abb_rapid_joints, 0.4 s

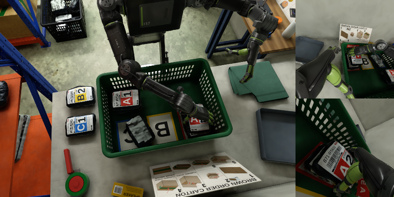R joints 66 -5 -63 48 69 -59 -52, 585 131 126, 27 -4 -96, 1 100 -4, 96, tips 15 -19 119, 21 114 118, 4 112 122, -13 111 119, -27 106 101. L joints 4 70 19 118 96 -72 51, 413 300 326, -3 -72 -69, -98 -12 16, 96, tips 15 36 106, 22 -130 107, 4 -131 108, -12 -131 104, -31 -125 83. Torso joints 455. Base. Camera 835 -171 1087, -40 7 -91, 18 98 -1
T_ROB_R: MoveAbsJ [66.2,-5.5,-63.0,48.4,68.5,-59.1,-51.7], vmax, fine, tool0;
T_ROB_R: g_MoveTo 96.0;
T_ROB_R: Set_thumb [15.4,-19.0,119.3];
T_ROB_R: Set_index [21.1,113.9,118.1];
T_ROB_R: Set_middle [4.0,112.1,121.5];
T_ROB_R: Set_ring [-12.8,111.0,119.0];
T_ROB_R: Set_little [-27.3,106.4,100.8];
T_ROB_L: MoveAbsJ [3.7,69.7,18.9,118.5,95.5,-71.6,51.2], vmax, fine, tool0;
T_ROB_L: g_MoveTo 96.0;
T_ROB_L: Set_thumb [14.9,36.0,106.1];
T_ROB_L: Set_index [21.6,-130.1,106.5];
T_ROB_L: Set_middle [3.6,-130.7,108.1];
T_ROB_L: Set_ring [-12.1,-131.0,103.9];
T_ROB_L: Set_little [-30.7,-125.2,83.1];
Set_torso [455.3];
Set_base [0.0,0.0,0.0];

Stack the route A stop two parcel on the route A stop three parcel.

T_ROB_R: MoveAbsJ [66.7,-6.2,-68.5,44.8,74.0,-54.3,-54.0], vmax, fine, tool0;
T_ROB_R: Set_thumb [13.2,2.9,124.3];
T_ROB_R: Set_index [20.8,101.2,122.3];
T_ROB_R: Set_middle [4.6,101.2,123.7];
T_ROB_R: Set_ring [-12.5,106.1,120.5];
T_ROB_R: Set_little [-28.4,109.6,98.2];
T_ROB_L: MoveAbsJ [3.4,69.5,19.0,118.5,95.3,-71.6,51.0], vmax, fine, tool0;
T_ROB_L: Set_thumb [15.3,35.3,106.7];
T_ROB_L: Set_index [21.5,-129.6,107.0];
T_ROB_L: Set_ring [-12.0,-131.0,103.9];
T_ROB_L: Set_little [-31.1,-125.7,82.8];
Set_torso [456.9];
Set_base [0.1,0.0,0.0];
